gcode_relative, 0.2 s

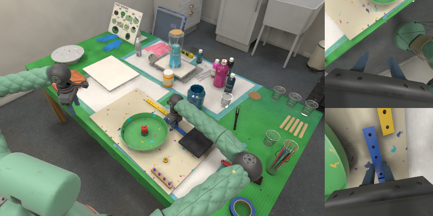R 811 -137 33, 0 0 -100, 91 -42 0, 23. L 498 281 317, 0 -1 -100, -92 -39 0, 57. Base. Camera 8 -401 1061, 64 28 -72, 40 -92 0

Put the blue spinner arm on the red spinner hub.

T1 G91 G1 X5.1 Y28.8 Z0.5 A0.0 B-0.2 C0.0 S12.0
T2 G91 G1 X-0.3 Y-0.2 Z0.2
